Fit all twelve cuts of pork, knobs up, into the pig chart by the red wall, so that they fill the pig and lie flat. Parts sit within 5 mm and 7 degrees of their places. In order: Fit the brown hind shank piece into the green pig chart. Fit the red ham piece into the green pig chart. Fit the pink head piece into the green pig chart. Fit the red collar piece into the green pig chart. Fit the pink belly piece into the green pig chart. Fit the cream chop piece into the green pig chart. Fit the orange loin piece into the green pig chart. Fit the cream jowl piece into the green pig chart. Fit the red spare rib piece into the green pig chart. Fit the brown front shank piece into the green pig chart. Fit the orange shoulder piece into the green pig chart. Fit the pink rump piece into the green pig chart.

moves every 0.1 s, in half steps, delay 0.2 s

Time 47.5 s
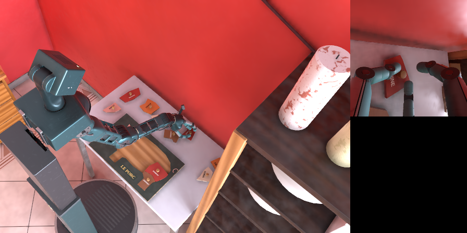C558 R552920490576564490521461410031t500477652i521512653m479512652e459855444

Rt500501500i498499500m501499500
Rt500503499i496498498m503498498
R500502500t500507497i492495496m509495496
Rt500511495i487493493m514492493
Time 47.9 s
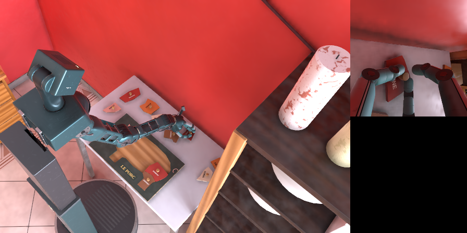C558 R552922490576564490521462410018t500483652i514508652m484509652e461854444

hold
R500496500
R497478501500498500500i498499499
R494460500500496500500
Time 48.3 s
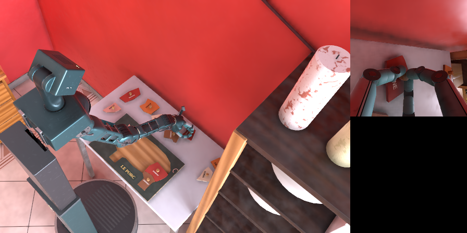C558 R552922489576564490521462410007t500485651i504502647m486508651e461854444

R486452497500492500500
R477456493500486500500
R462466492500478500500
R450480490500472500500
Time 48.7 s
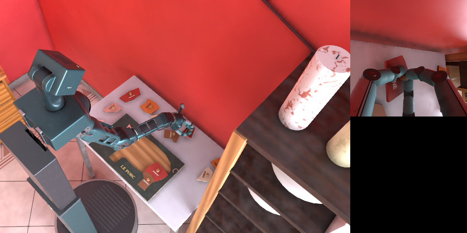C558 R550914489576564494525462411007t500485652i503502647m486508651e458857442

R442490489501468498500
R440496488501464498500
R439500487500462500500i499500500m512492494
R439502487500462500500m512492493
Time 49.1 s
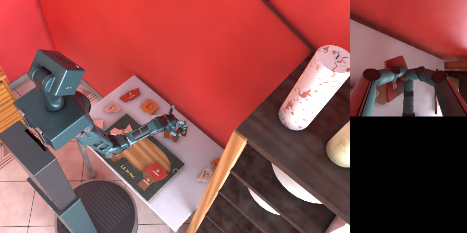C558 R539910488576564511544462419007t500485652i503502647m486508651e448862434

R438502489500462500500m512491493
R438500489500462500500m512491493
R439500487500462500500m511491493
R439500487500462500500m511491493
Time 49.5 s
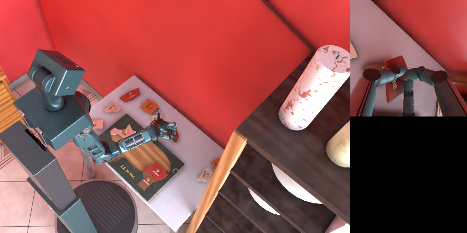C558 R525910486570564532565462434007t500485652i504502647m486508652e438865427

R438500489500462500500m511491493
R440502490500464500500m511491493
R440502490500464500500m511491493
R438500489500462500500m511491493
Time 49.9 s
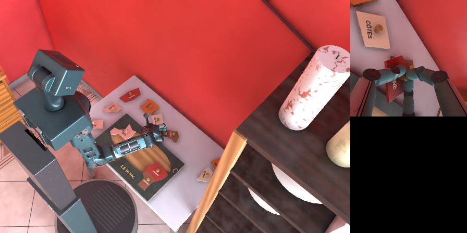C558 R511910484558564551581462455007t500485652i504502647m486508652e431866422

R440500488500462500500m511491493
R440500490500462500500m511490493
R440500490500462500500m511490493
R440502490500464500500m511490493
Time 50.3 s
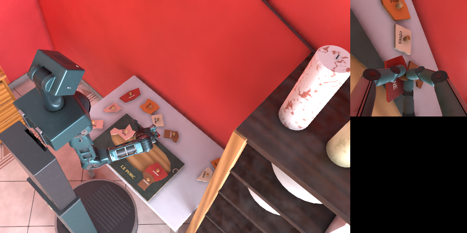C558 R498910482542563565590461479007t500485652i504502647m486508652e427866420

R446502490500466500500m511490493
R453504493498470499500m511490493
R465514495497478501500t499510495m511490493
R475522497499484502500t499510495m511490493
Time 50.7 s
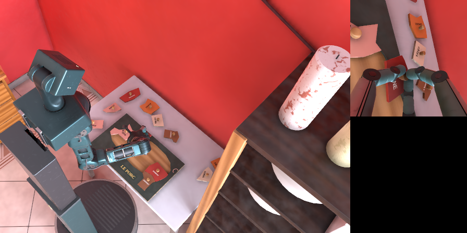C558 R486910480526563573592461500007t500485652i504502647m486508652e424866419

R486524497t499510495m511490493
R494522498500496500500t499510495m511490493
R498514499t499510495i500499500m511490493
Rt499510495m511489493
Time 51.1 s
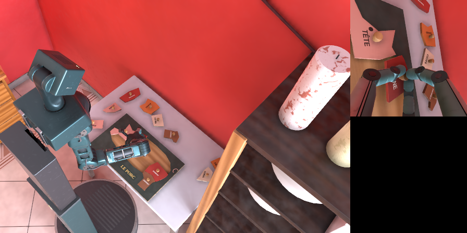C558 R480915480517563576592462512007t500485652i504502647m486508652e423866419

Rt499510495m511489493
R500500500t499510495m511489493
Rt499510495m511489493
R498504499503502499500t499510495m511489493
R499508497504506500500t499510495m511489493
R501512498t499510495m511489493
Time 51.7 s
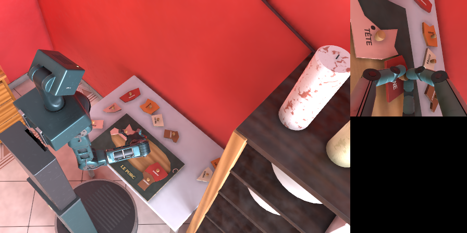C558 R480916480516563576591461513007t500485652i504502647m486508652e424866419

R500512500t499510495m511489493
R500510504t499510495m511489493
R502508507t499510495m511489493
R502506505500498500500t499510495i501500500m511489492
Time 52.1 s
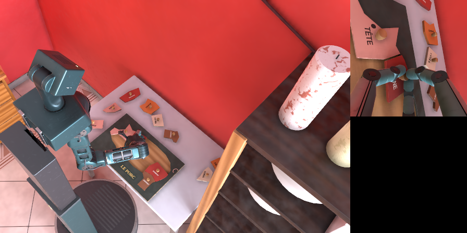C558 R480918479518562576592461510007t500485652i504502647m486508652e423866419

R499506502t499510495m511489492
R500504500t499510495m511489492
Rt499510495i500499500m510489493
Rt499510495m510489493
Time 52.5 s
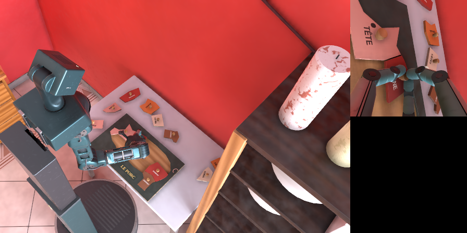C558 R480920480518562577592461510007t500485652i504502647m486508651e423866419

Rt499510495i500499500m510489493
Rt499507497m508492495
Rt500502499m503497499
R500498500t500499500i501500500m499500500
Rt500499500i501501500
R500496500t500499499i502501500m499501499
R500484500t500498499i503502500m498501499
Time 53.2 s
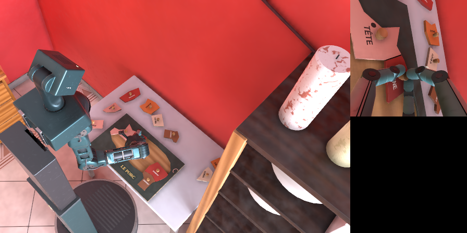C558 R480920480518562576592461510009t500484652i504502647m485508652e423866419

R495474502t500494500i508505502m495503500
R484466509497502501500t500488501i516509504m489506501
R469464518493506502500t500484501i521512504m486508501
R445474531488510504500t500486501i519511504m488507501
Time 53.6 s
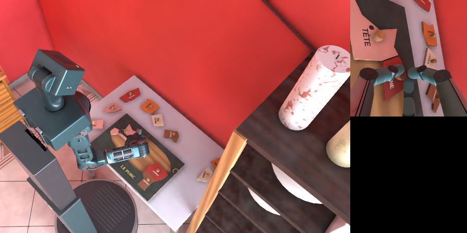C558 R480917480518562576592461510013t500482651i506504647m484509651e423866419

R425486540485512505500i513507502
R410492545483512506500
R402496544483512506500t500499500i503502500
R398498538485512507500
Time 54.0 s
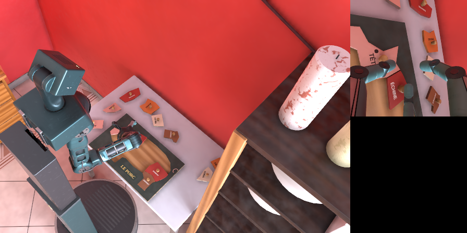C558 R469911486521569569593464507053t500464653i529517652m469518652e416865414

R396500531487510506500
R393500521490508505500
R392500514490506505500
R390502507492504503500
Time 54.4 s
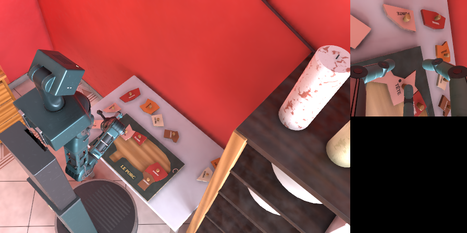C558 R448911494524578558595469503057t500463653i532518652m468518653e416864405

R390502501497502503500
R401504494499502502500
R417504492
R443504493499500502500
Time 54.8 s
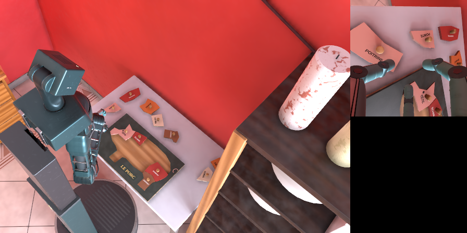C558 R424911496525581553595470501057t500463653i532518652m468518653e425864400

R463502496
R481502499
R494500500
hold
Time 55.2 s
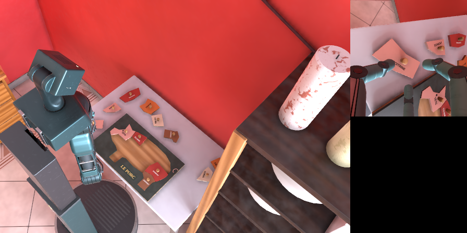C558 R411912495525582552596471500057t500463653i532518652m468518653e431864401

hold
R509518516t500504500i498499500m503498500
R517534534t500509500i493496500m507496500
R516540536t500513500i490494500m511494500
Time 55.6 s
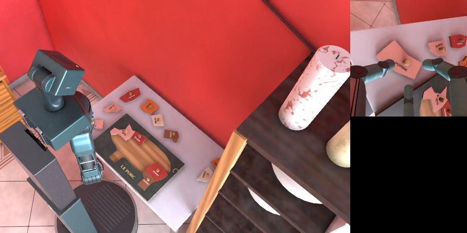C558 R410912495524582552596471500057t500463653i532518652m468518653e431864401

R513536528t500513500i490494500m511494500
R507526515t500513500i490494500m511494500
R502518505t500506500i490494500m510494500
R501510498t500506500i496497500m505497500
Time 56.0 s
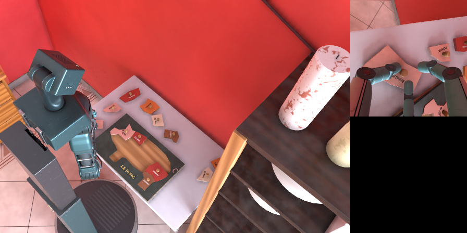C558 R413919501524582552596471500035t500476653i523514652m477513653e428865406

R501504498i495497500m504498500
R500502500t500504499i497498499m504498498
Rt500507496i492496496m509495495
Rt500509495i490494494m513493493
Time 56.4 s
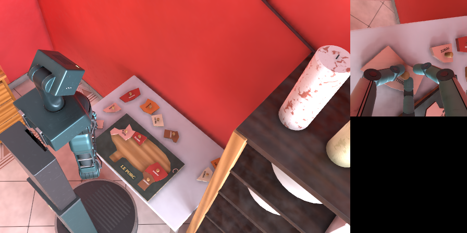C558 R413922502524582552596471500017t500484653i515509653m485509653e428865407

Rt500507496i493496496m511494494
R502496501t500509496i494497497m513493493
R504478501t500510495i497498498m513493492
R510460502
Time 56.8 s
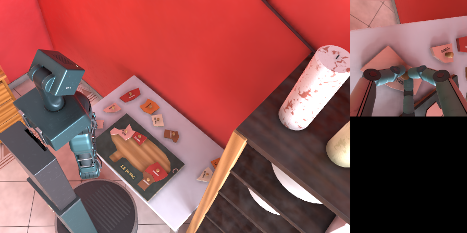C558 R413922502524582552596471500009t500485652i507504648m486508652e428865407

R526452506
R544454508
R567466515500502500500
R587480518
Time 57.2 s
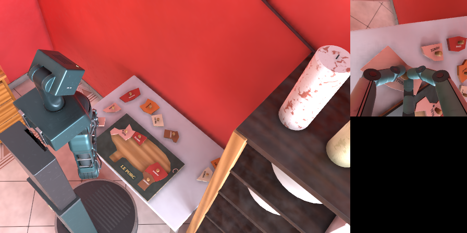C558 R416915503524582552596471500008t500485652i505503647m487508652e427865407

R600490519
R605496517498504499500
R605500510498506499500
R601500504501506498500
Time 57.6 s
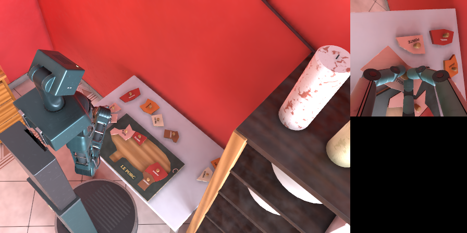C558 R436910506524582552596472500008t500485652i505503647m487508652e424865411

R593500497501508498500
R587500491501510498500
R579500483498510499500
R572500474498512499500
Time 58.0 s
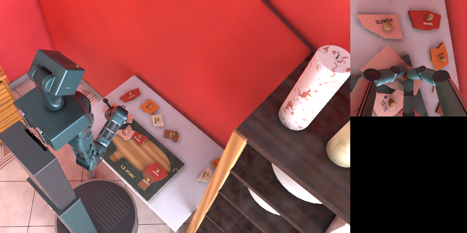C558 R457910506527582551596472495008t500485652i505503647m487508652e425866419

R563500464498514499500
R554500454501516498500
R543498444501518498500
R536498434500520500500
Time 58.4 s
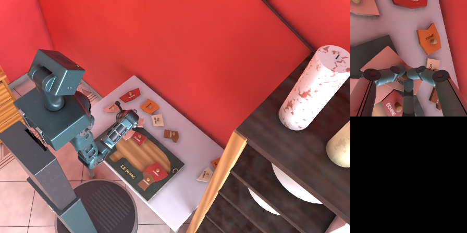C558 R473910500531582548595472487008t500485652i505503647m487508652e427866422

R529500425498522499500m512492493
R523500419498522499500
R513500409498524499500m512492493
R507500402500526500500m512492493
